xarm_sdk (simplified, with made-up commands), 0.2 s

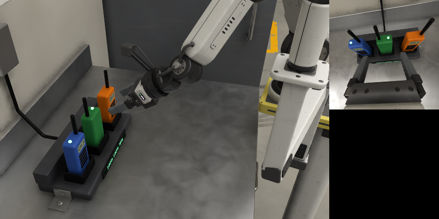R 480 320 197, 81 15 -57, 18 -98 0, 68. Camera 111 872 674, 33 -72 -61, -91 -42 0
arm.set_servo_cartesian([480.0, 319.8, 196.9, -179.9, -55.5, 10.6])
arm.set_gripper_position(846)

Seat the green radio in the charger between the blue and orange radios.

arm.set_servo_cartesian([473.3, 318.0, 206.6, -180.2, -55.3, 10.8])
arm.set_gripper_position(850)
